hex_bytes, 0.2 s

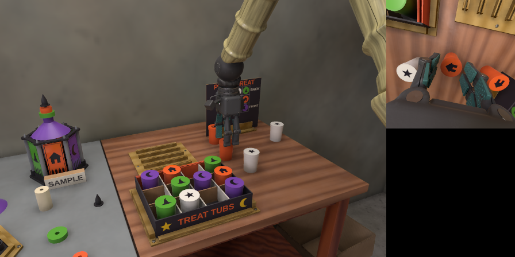R 105 420 889, 1 100 0, -30 1 95, 57. Base. Camera 1302, -1 40 92, 100 1 0

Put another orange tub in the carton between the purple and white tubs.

7FC7FE8528038007F27DA800800800
